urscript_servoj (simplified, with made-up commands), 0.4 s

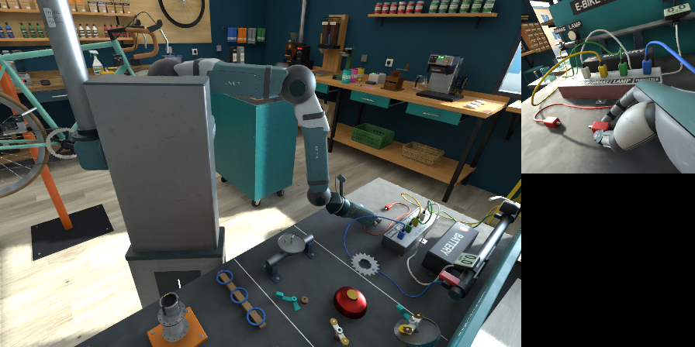R joints 98 83 86 -51 67, 6 -650 12, 47 -67 -58, -82 -57 -1, 3, tips 16 35 124, 16 61 125, 7 43 66. Torso joints 857. Base. Camera -698 -192 597, 87 -7 -49, -7 -100 2
servoj([1.7098, 1.4513, 1.5031, -0.8970, 1.1702])
rq_move(248)
set_thumb([0.016, 0.035, 0.124])
set_index([0.016, 0.061, 0.125])
set_middle([0.007, 0.043, 0.066])
set_torso([0.857])
set_base([0.000, 0.000, 0.0000])

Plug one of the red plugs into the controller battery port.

servoj([1.7106, 1.3083, 1.6232, -0.8688, 1.0067])
rq_move(255)
set_thumb([0.017, 0.047, 0.120])
set_index([0.018, 0.049, 0.121])
set_middle([0.007, 0.044, 0.063])
set_base([0.000, 0.000, 0.0002])
